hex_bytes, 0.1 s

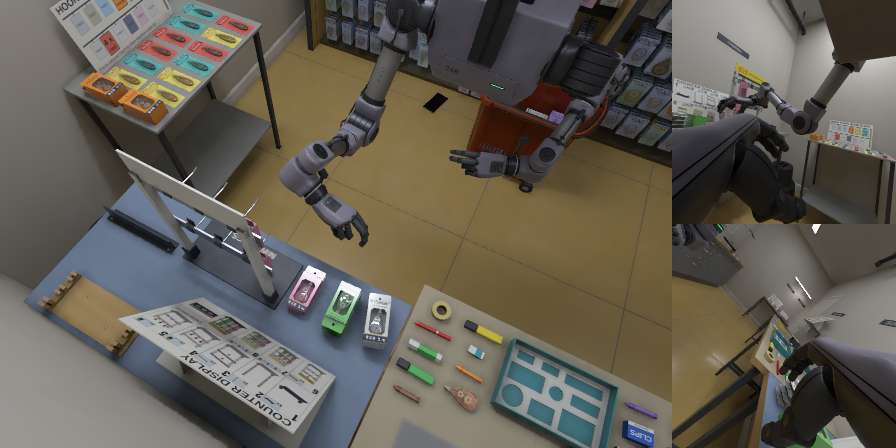R 33 971 492, 24 88 -41, 80 -42 -44, 66, tips 15 6 124, 24 87 125, 5 87 126, -11 40 66, -27 37 59. L 389 1020 807, -67 47 58, 74 50 45, 63, tips 15 -8 124, 24 -86 126, 5 -86 125, -11 -40 66, -27 -38 59. Base. Camera 1072, -1 88 48, 100 1 0

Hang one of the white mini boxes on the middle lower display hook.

8008008008008008004F48008008008008008008008008008008008008008008008008008008008008005828008008008008008008008008008008008008008008007D992181C
